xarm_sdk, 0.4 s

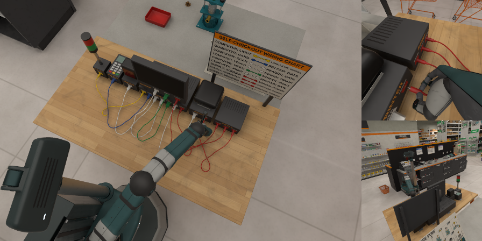R 231 712 882, -48 50 -72, 81 -5 -58, 1, tips 19 34 107, 20 55 108, 6 45 62. Base. Camera 299 280 2088, -14 32 -94, 91 41 0
arm.set_servo_cartesian([230.7, 712.5, 882.4, -141.3, -22.4, 69.5])
arm.set_gripper_position(10)
arm.move_thumb(19.0, 33.8, 106.8)
arm.move_index(19.8, 54.6, 108.2)
arm.move_middle(6.5, 45.2, 62.2)
base.move(0.0, 0.0, 0.0)

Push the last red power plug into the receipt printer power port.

arm.set_servo_cartesian([229.9, 717.2, 881.6, -141.7, -20.7, 70.6])
arm.set_gripper_position(0)
arm.move_thumb(19.3, 41.6, 102.1)
arm.move_index(20.2, 46.5, 102.6)
arm.move_middle(6.5, 45.3, 62.2)
